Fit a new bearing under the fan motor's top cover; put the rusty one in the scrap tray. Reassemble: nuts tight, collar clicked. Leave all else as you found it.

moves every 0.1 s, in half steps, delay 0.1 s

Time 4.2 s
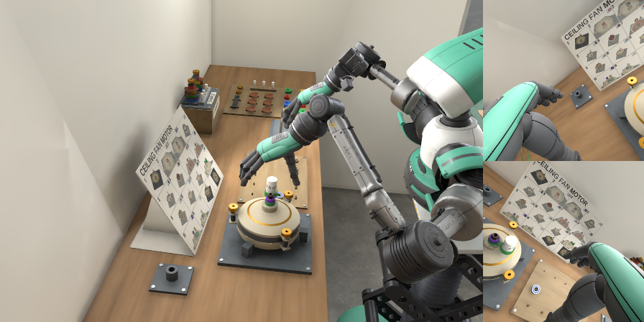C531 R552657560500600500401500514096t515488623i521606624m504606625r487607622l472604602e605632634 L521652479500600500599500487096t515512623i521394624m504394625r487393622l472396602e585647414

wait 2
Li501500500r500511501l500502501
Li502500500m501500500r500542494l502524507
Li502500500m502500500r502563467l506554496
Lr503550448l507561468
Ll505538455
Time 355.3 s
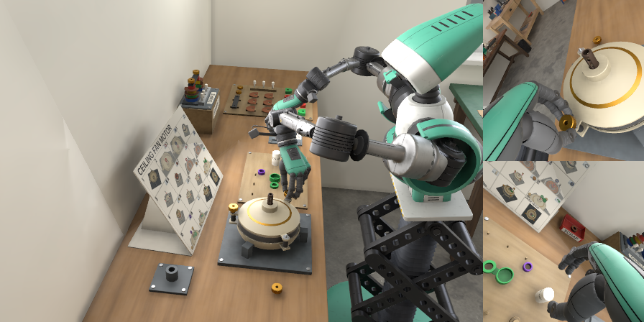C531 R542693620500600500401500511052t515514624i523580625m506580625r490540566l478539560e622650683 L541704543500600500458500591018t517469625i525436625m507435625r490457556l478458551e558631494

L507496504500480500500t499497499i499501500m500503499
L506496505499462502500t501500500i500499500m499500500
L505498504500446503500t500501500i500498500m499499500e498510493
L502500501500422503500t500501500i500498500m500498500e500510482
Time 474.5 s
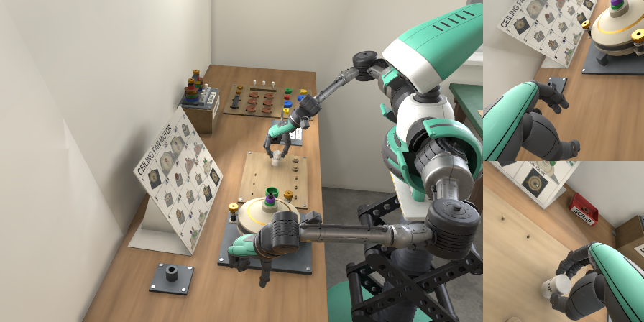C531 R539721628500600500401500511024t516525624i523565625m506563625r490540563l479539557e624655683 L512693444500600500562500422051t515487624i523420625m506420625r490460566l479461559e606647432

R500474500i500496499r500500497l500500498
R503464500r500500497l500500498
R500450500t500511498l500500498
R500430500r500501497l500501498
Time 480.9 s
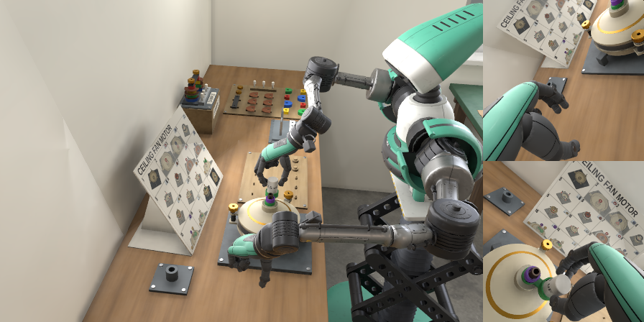C531 R527689534500600500401500511033t515521624i524569625m506568625r490542556l478542551e568639616 L512693444500600500562500422051t515487624i523420625m506420625r490460566l479461559e606647432

Rt500489500m500513500r500499506l500499504
Rt500495500i500507500l500500503
Rr499501503l500500502
Rr500500502
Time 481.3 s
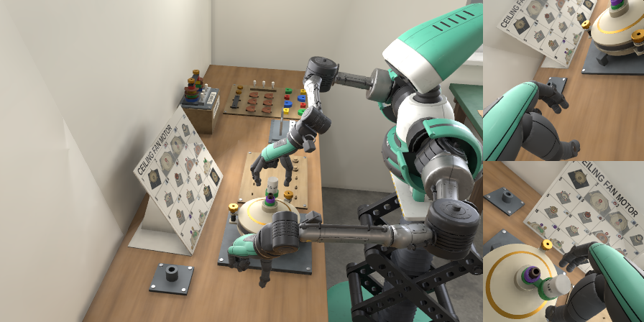C531 R527689534500600500401500511065t515507624i524586625m506586625r491540563l478540556e568639616 L512693444500600500562500422051t515487624i523420625m506420625r490460566l479461559e606647432

Rr500500502l500500502
hold
Rr500500501l501500501
R500494500l501499501
R500484500
R500476500
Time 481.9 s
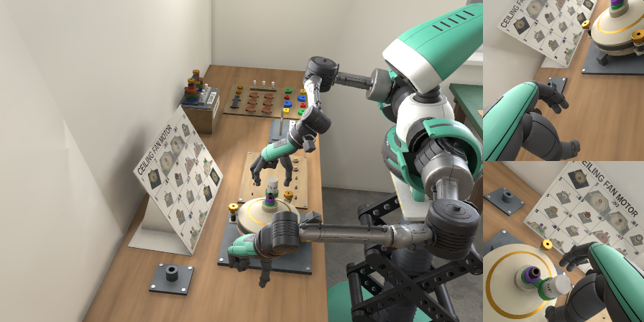C531 R527688534500600500401500511065t515507624i524587625m506587625r490541566l479540559e568639616 L512693444500600500562500422051t515487624i523420625m506420625r490460566l479461559e606647432

R502472501
R502466501
R500452500
R505440509
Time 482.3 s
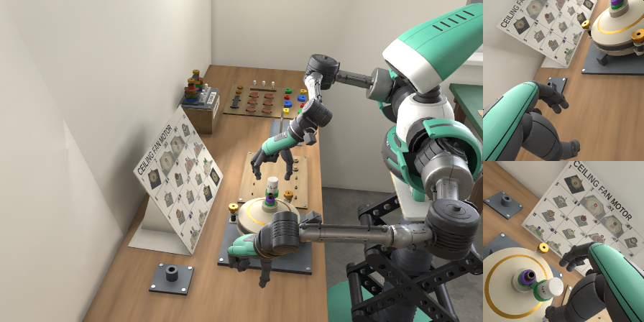C531 R527682534500600500401500511065t515507624i524587625m506587625r490541566l479539560e568636616 L512693444500600500562500422051t515487624i523420625m506420625r490460566l479461559e606647432

R516434531
R528440557e513472553
R540464580e518482578
R545486593e524494593
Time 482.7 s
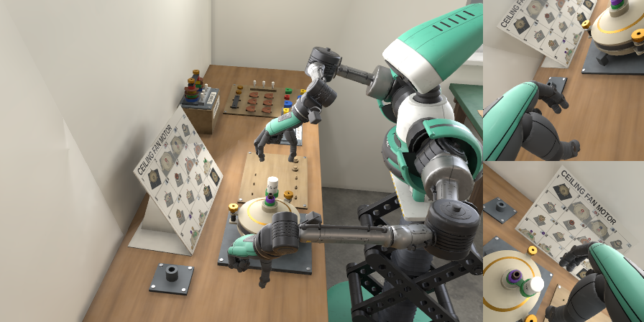C531 R530669540500600500401500511065t515507624i524587625m506587625r490541566l479539560e570631622 L512694444500600500562500422051t515487624i523420625m506420625r490460566l479461559e606647432

R547496597e530502595
R548496595e537504593
R548496595
R548496595
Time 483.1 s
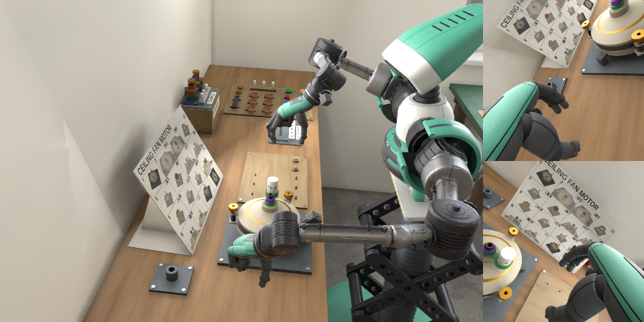C531 R540667561499600499401499511065t515507624i524587625m506587625r490541566l479539560e576631642 L512693444500600500562500422051t515487624i523420625m506420625r490460566l479461559e606647432

R546496591
R541498582
R533498567
R522498545
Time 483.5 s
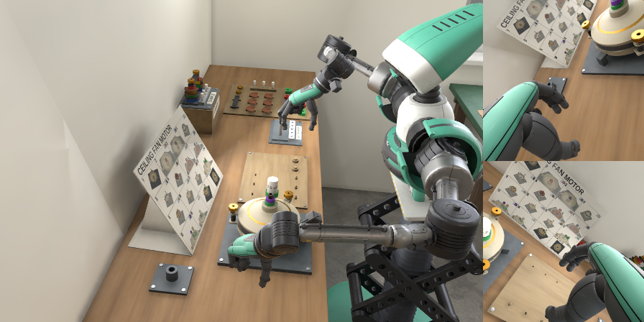C531 R549666580499600499401499511065t515507624i524587625m506587625r490541566l479539560e588634660 L512693444500600500562500422051t515487624i523420625m506420625r490460566l479461559e606647432

R510500522
hold
hold
hold
